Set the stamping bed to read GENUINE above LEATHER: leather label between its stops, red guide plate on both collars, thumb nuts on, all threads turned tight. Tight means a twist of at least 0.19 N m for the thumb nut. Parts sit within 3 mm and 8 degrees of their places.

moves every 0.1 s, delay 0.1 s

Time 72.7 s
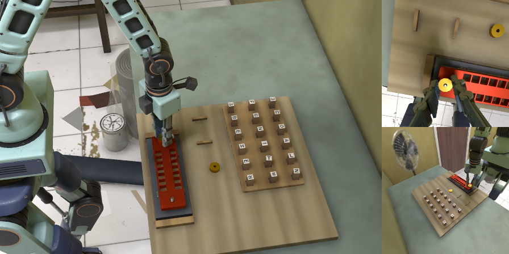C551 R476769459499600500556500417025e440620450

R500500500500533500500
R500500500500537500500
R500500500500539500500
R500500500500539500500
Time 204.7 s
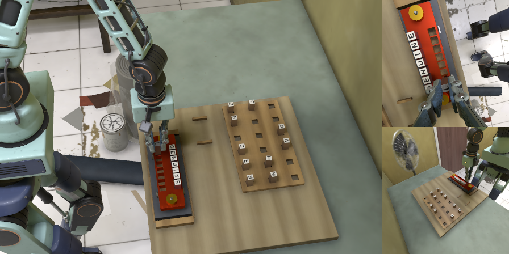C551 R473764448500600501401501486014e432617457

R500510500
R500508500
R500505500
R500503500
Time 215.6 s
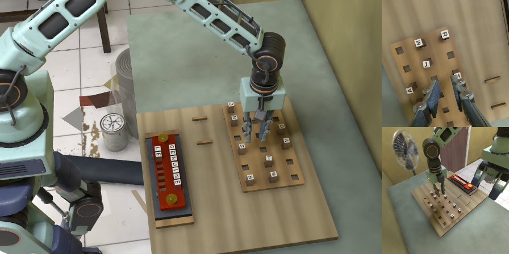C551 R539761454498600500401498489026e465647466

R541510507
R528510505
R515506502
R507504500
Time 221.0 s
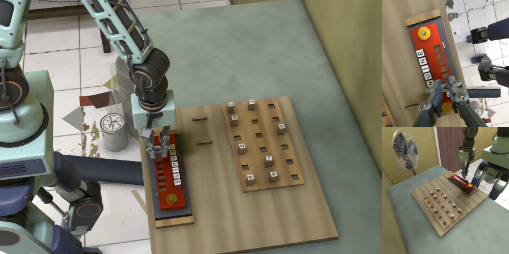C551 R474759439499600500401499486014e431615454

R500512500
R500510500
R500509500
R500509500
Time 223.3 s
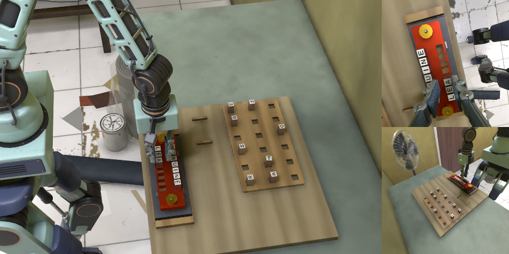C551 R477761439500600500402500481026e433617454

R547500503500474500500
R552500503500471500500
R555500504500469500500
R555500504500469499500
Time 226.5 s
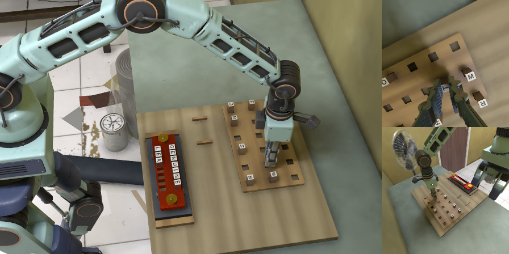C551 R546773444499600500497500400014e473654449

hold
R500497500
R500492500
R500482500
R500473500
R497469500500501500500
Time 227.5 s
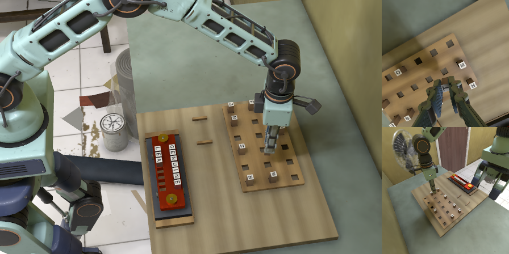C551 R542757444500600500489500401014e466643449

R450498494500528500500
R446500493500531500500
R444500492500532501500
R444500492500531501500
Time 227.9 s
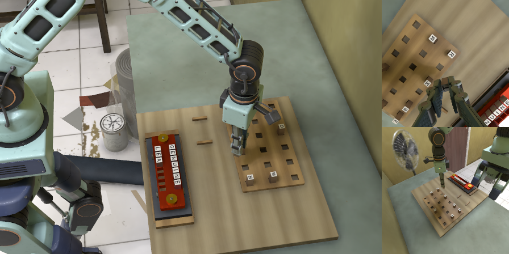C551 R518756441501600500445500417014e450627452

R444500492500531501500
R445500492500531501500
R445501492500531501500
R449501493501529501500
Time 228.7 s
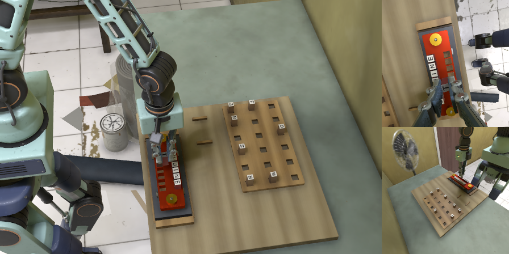C551 R477757435501600500402501482014e430615452

R498501499500501501500
hold
hold
R500505500
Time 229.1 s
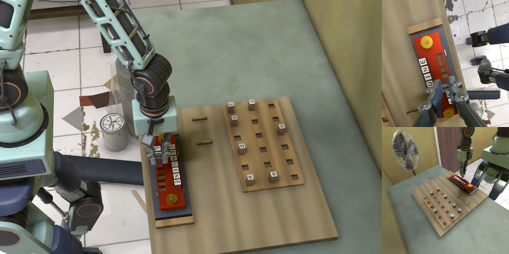C551 R475757434499600500401499486014e430615452

R500510500501500500500
R500512500
R500512500
R500511500
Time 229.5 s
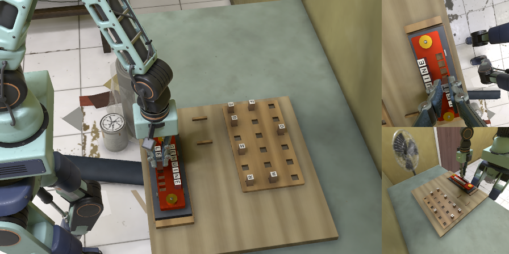C551 R475761434499600501401499486014e433616452

R500509500
R500508500
R500509500
R500508500
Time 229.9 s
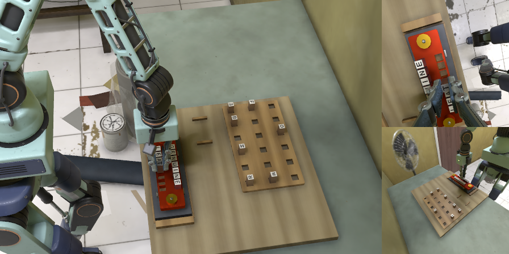C551 R475766434499600501401499486014e438619452

R501506500
hold
hold
R500500500500500500510
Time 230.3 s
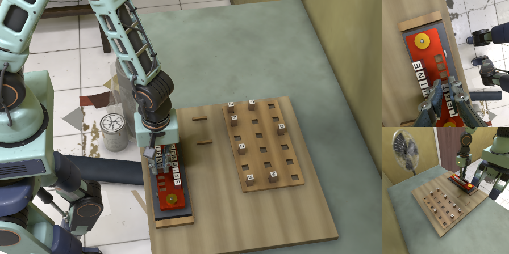C551 R475768434499600501401499486014e440620451

R500500500500500500505
hold
hold
hold
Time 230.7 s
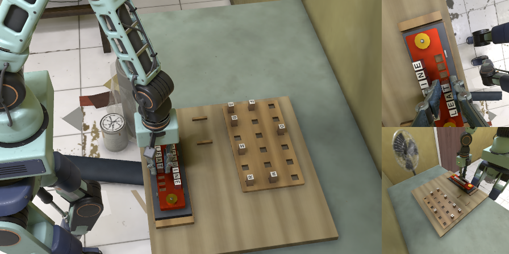C551 R475768434499600501401499486019e440620451

R500497500
R500492500
R500486501
R502482501500498499507
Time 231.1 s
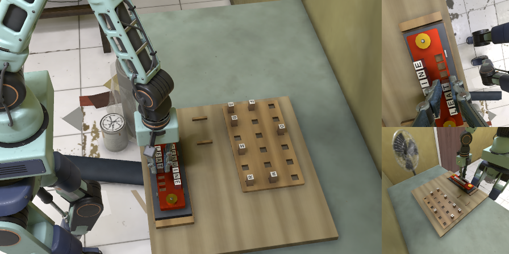C551 R475766434499600501401499486019e438619452

R510486504500491500500
R520493507500483500500
R533499512500473500500
R543500515500464500500
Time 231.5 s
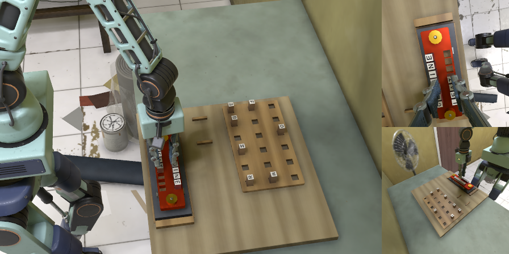C551 R480761436500600501404500472026e435617452

R550500518499458500500
R551500519499457499500
R551501519500458499500
R550502518500458500500
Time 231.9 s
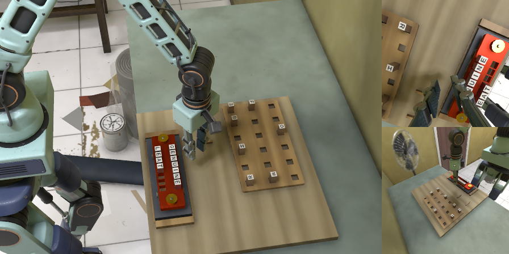C551 R501761444499600500436499423026e445624453

R549505518500459500500
R545507517501462499500
R537509513501469499500
R524510508500480499500
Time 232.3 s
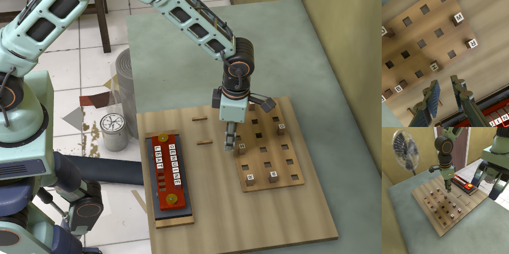C551 R524763452498600500500500400026e460636451

R512507505500489498500
R504503502
hold
R500501499500500500500
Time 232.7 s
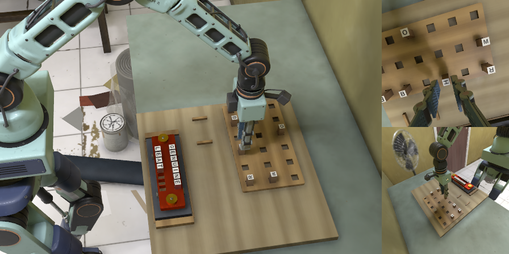C551 R529766454500600500514500401026e462639451

hold
R500500500
R500500500
R500504500e501502504
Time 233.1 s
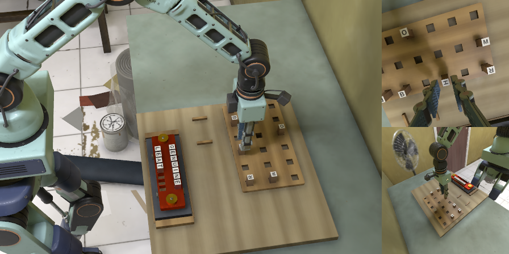C551 R529766454499600500514500401026e463639451

R500509500
R500512500
R500513500
R500510500
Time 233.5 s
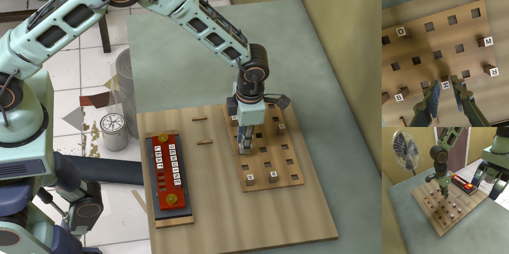C551 R529770454499600500514500401026e464641452

R500506501
hold
R500501500
R500500500500500500474
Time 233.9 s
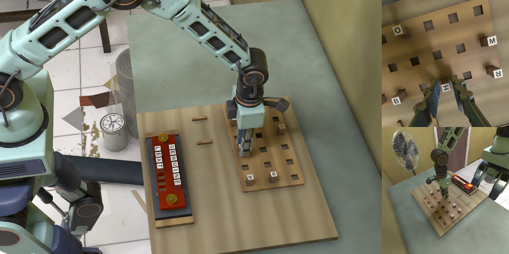C551 R529773454499600500514500401026e465642452

hold
hold
hold
hold
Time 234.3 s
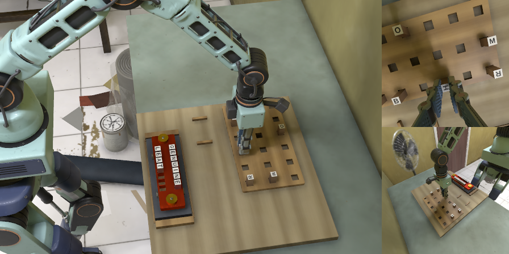C551 R529773454499600500514500401014e465642452

hold
hold
hold
R500497500
R500492500
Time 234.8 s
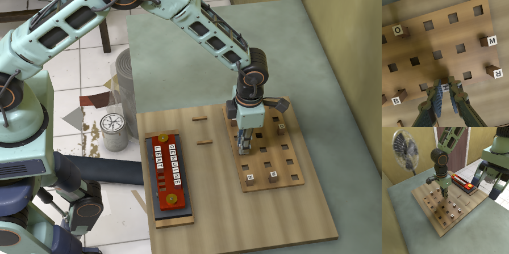C551 R529772454499600500514500401014e465642452

R499482499500501500500
R496473498500503500500
R486469494500511500500
R476471489500520500500
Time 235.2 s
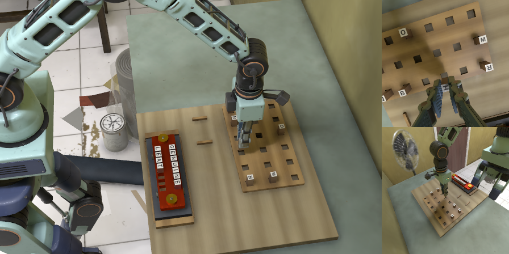C551 R526762453500600500506500400014e459635452

R464479484500531500500
R455489479500539501500
R450496477501542501500
R449499477501543500500
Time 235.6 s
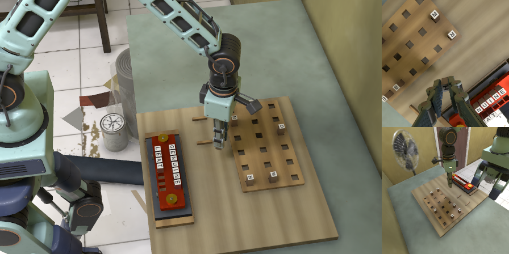C551 R511756446500600500461500408014e449626452

R448500477500545501500
R449500477500543501500
R452502478500540501500
R457503480500537501500
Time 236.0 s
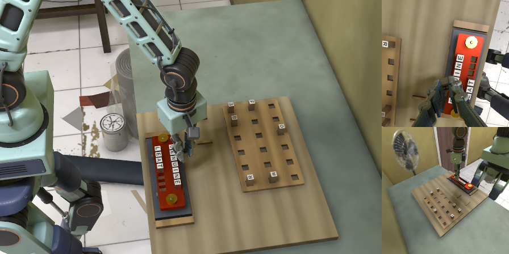C551 R486756434501600500409501458014e434616450

R469504486500527501500
R482505492500516501500
R492503496500507501500
hold
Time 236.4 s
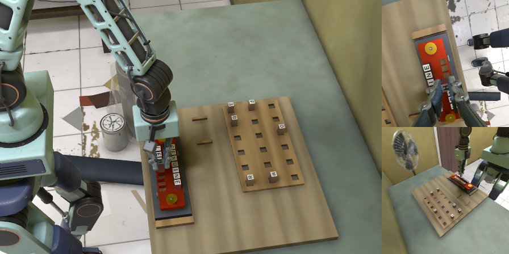C551 R476758430500600501401500486014e430615449

hold
hold
R500504500499500500500
R500509500
R500513500
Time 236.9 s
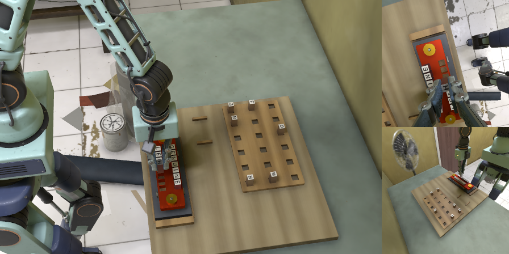C551 R476759430500600500401500486014e432616450

R500513500
R500511500
R500508500
R500509500
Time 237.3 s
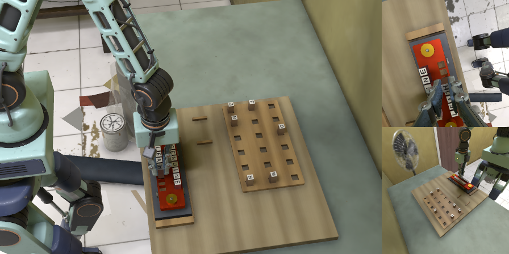C551 R476764430500600500401500486014e437618450

R500510500
R500508500
R500505500
hold
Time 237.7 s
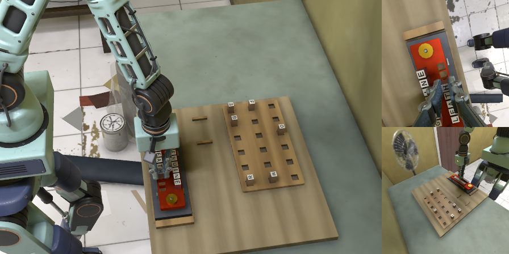C551 R476768430500600500401500486014e440620449

hold
hold
R500500500500500500510
R500500500500500500505
hold
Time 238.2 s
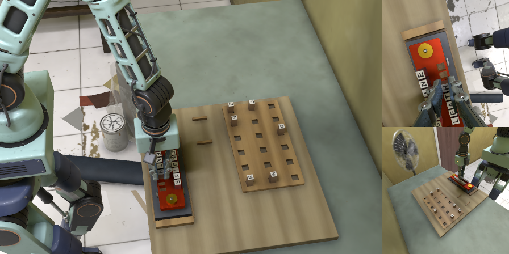C551 R476768430500600500401500486015e440620449

hold
hold
hold
hold
hold
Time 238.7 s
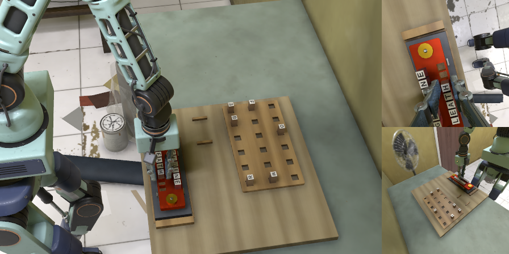C551 R476768430500600500401500486019e440620449

R500498500
R500494500
R500488501
R501483502
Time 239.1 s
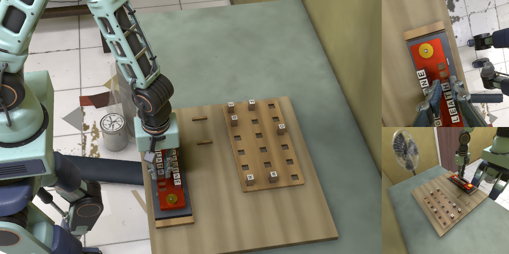C551 R476765430500600500401500486019e438618450

R506484508500500500507
R513491517
R522497528500500501500
R529500538
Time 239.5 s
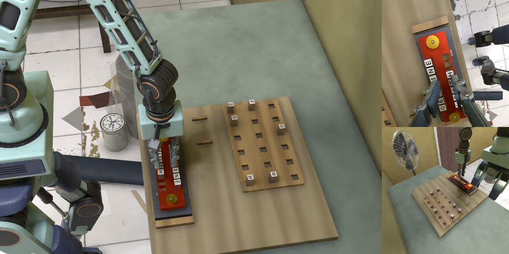C551 R480761435500600500401500486026e434617452

R533500544
R534500545
R535500546
R535500547
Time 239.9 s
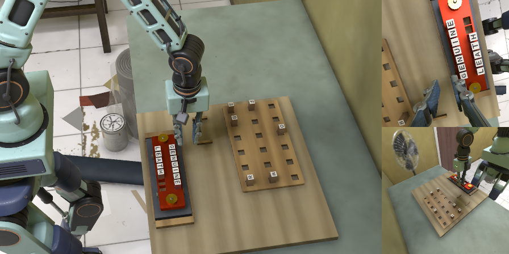C551 R497761457499600499401499486026e441624466

R534500546
R534500545
R535503545501499499500
R534506544
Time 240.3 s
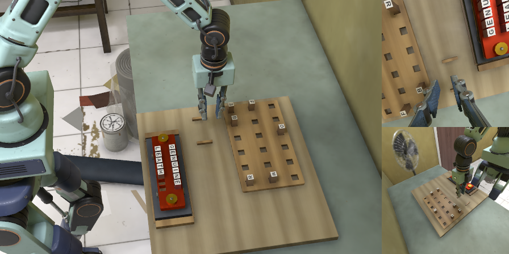C551 R510761474499600499401499486026e445630474

R530509539
R522511529
R514509517
R507506508
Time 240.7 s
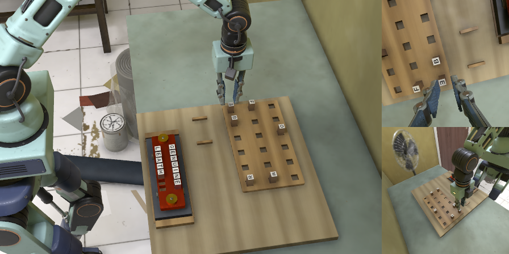C551 R521765490499600499401499485026e452641482

R502503502
hold
hold
hold
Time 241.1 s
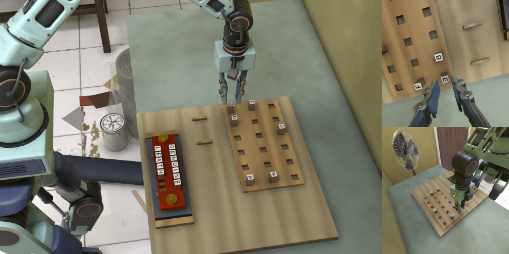C551 R522766491499600500401499485026e453643483

R500504500
R500509500
R500513500
R500513500
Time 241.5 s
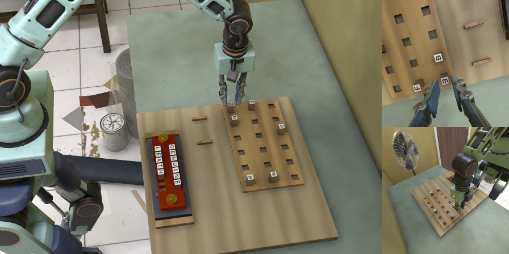C551 R522770491500600500401500485026e454645483

R500510500
R500506500
hold
hold
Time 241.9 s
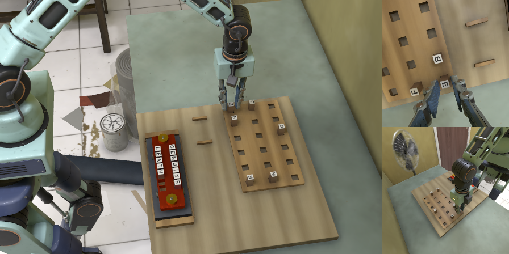C551 R522773491500600500401500485026e455646483

R500500500500500500474
hold
hold
hold
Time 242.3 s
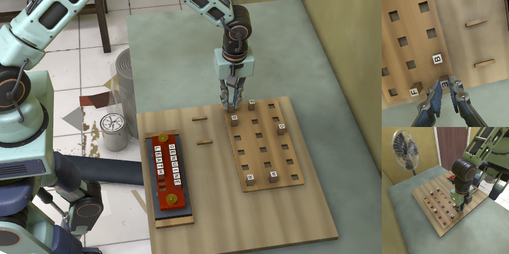C551 R522773491500600500401499485014e455646483

hold
hold
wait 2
R500496500
R500491500
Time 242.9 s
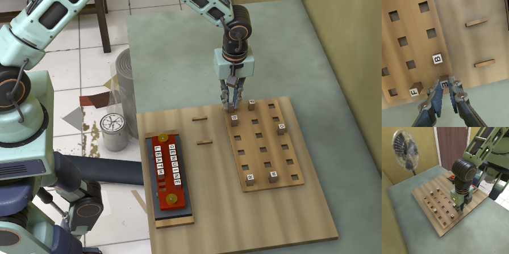C551 R522773491499600500401499485014e455646483

R500481500
R500472499
R499469498500498501500
R496472495500493501500
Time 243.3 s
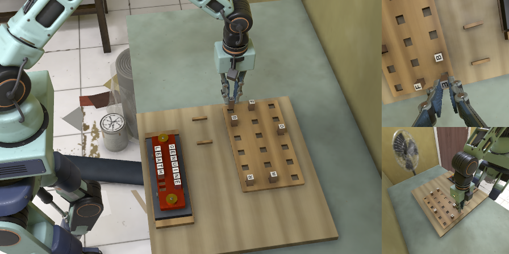C551 R522763491500600500401500485014e452641482

R491480487500482500500
R484489478500470500500e490481484
R479496469500459500500e491480477
R476499465499452500500e492479470
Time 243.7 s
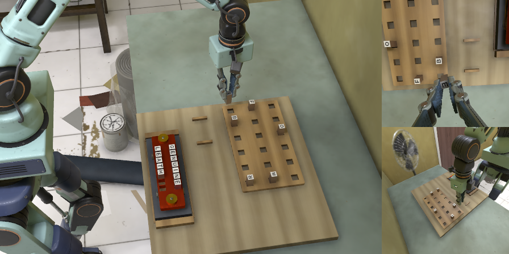C551 R517756483500600500412500452014e447632474

R474500462499448501500
R474499463500449501500
R474500463500448501500
R474500462500447501500
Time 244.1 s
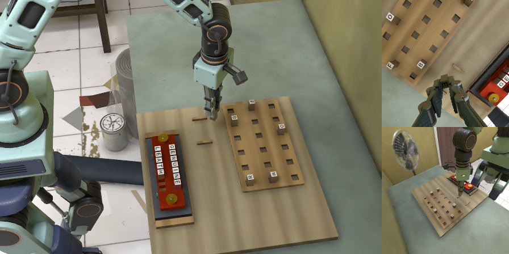C551 R506756467500600500471500404014e443623458

R474500463499449501500
R474500463499449500500
R474499463500448500500
R474499463500448501500
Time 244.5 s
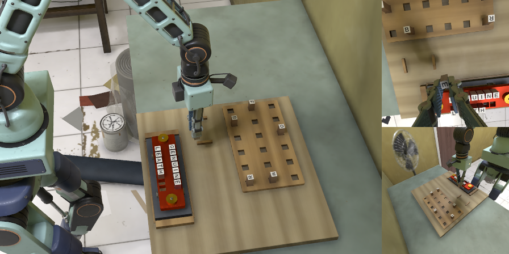C551 R494756451500600500547500412014e437618445

R474500462500448501500
R474501463500449501500
R475501465499451501500
R478502468499455500500
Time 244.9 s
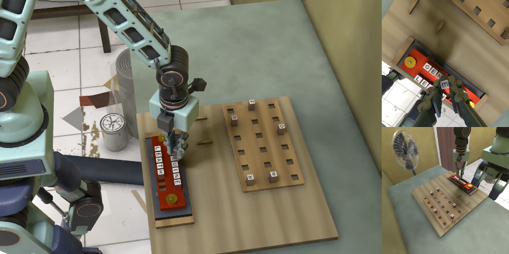C551 R483756434499600501596501471014e431615434

R484504477500467500500
R490505487500481501500
R496503494499491501500
hold
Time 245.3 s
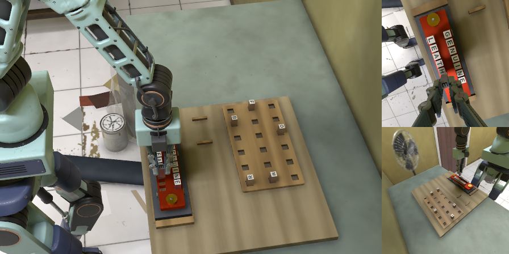C551 R477757426499600501599501511014e429614429

hold
hold
R500504500500500499500
R500509500
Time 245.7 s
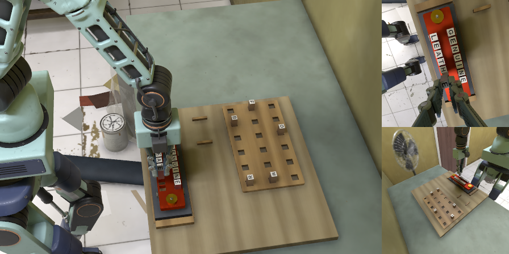C551 R477758426499600500599501514014e429615429

R500512500
R501513500
R500511500
R500509500
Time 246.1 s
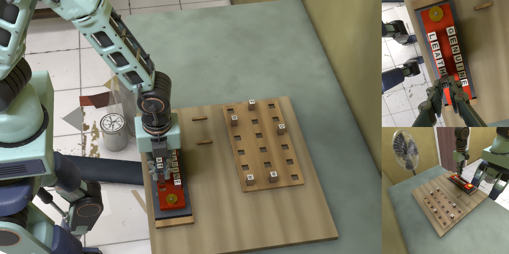C551 R477763426499600500599501514014e434617428

R499509500
R500510500
R500508500
R500505500
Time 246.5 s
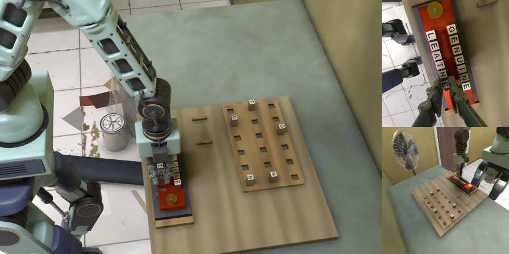C551 R477767426499600500599501514014e437619428

R500502500
hold
hold
R500500500501500500510
R500500500501500500505
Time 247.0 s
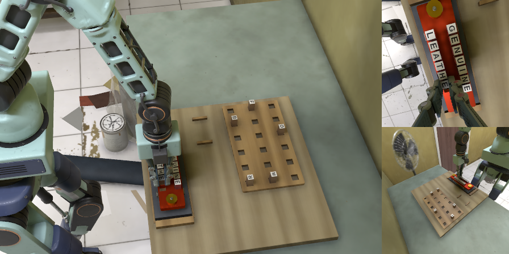C551 R477768426499600500599501514014e438619427

hold
hold
R500498500
R500493500
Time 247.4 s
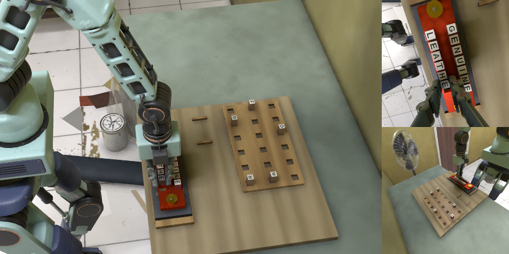C551 R477768426499600501599501514019e438619427

R501487500
R503483500
R511484501500500500507
R525492503
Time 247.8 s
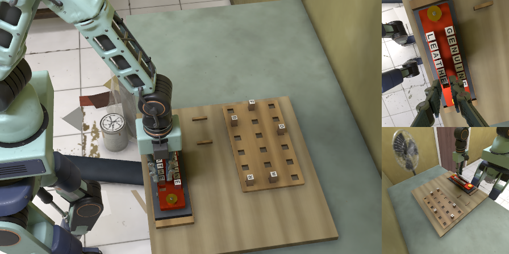C551 R478762426499600501599501514019e434617428

R540498504
R551500505500499500500
R558500505
R559501505
